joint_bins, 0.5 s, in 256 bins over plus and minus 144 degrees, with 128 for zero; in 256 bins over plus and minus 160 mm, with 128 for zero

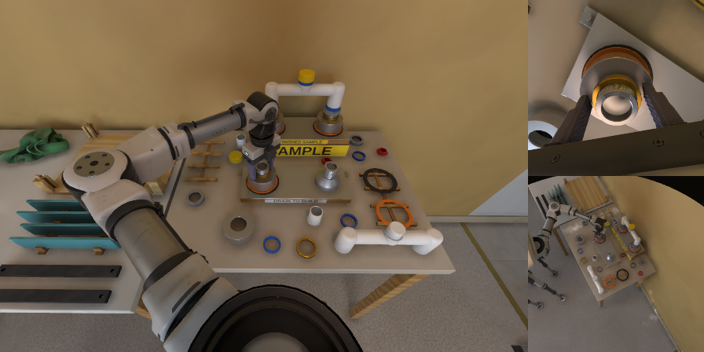R joints -59 94 93 103 -93 -86 87, 739 73 885, 0 1 -100, 76 -64 0, 66. Torso joints 628. Base. Camera 248 9 1417, 66 8 -75, 11 -99 0

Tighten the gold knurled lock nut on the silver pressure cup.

128 128 129 128 128 128 71 154 133 128 128 128
